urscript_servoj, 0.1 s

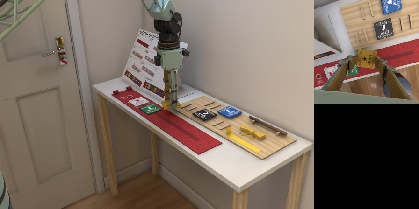R joints -20 58 85 0 36 44, 875 310 79, 1 1 -100, -41 -91 -1, 75. Torso joints 231. Base. Camera 103 -730 699, 50 74 -44, 82 -57 -4
servoj([-0.3512, 1.0134, 1.4793, 0.0019, 0.6349, 0.7680])
rq_move(147)
set_torso([0.231])
set_base([0.000, 0.000, 0.0000])

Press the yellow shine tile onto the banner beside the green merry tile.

servoj([-0.3637, 1.0017, 1.5438, -0.0001, 0.5897, 0.4855])
rq_move(159)
